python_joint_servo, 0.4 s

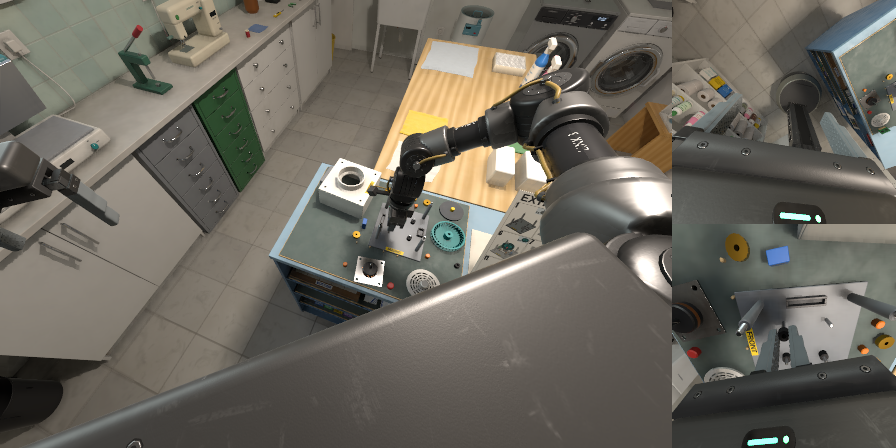R joints 82 44 -123 103 -53 -13 -92, 446 -337 68, 0 0 -100, 85 -52 0, 14. L joints -47 137 72 128 -81 32 173, 411 280 453, 0 0 -100, 0 -100 0, 110. Torso joints 942. Base. Head -20 58. Camera 115 -23 744, 50 -18 -85, -34 -94 0
right.servo_j([1.439, 0.768, -2.140, 1.794, -0.934, -0.230, -1.613])
right.gripper.move(0.014)
left.servo_j([-0.828, 2.393, 1.264, 2.230, -1.414, 0.552, 3.011])
left.gripper.move(0.110)
torso.move(0.942)
base.move(0.000, 0.000, 0.000)
head.move(-0.347, 1.012)

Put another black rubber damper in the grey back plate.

right.servo_j([1.432, 0.765, -2.140, 1.787, -0.928, -0.232, -1.615])
right.gripper.move(0.000)
head.move(-0.345, 1.012)
